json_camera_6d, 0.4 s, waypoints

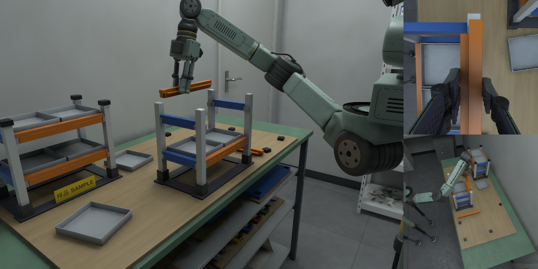R -71 -155 948, -14 98 11, -80 -18 58, 26. Base. Camera 461, -1 -95 -31
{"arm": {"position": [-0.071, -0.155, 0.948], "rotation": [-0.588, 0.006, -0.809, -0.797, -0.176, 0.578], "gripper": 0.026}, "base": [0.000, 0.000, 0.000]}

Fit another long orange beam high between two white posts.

{"arm": {"position": [-0.071, -0.135, 0.954], "rotation": [-0.582, 0.005, -0.813, -0.802, -0.174, 0.572], "gripper": 0.016}, "base": [0.000, 0.000, 0.000]}
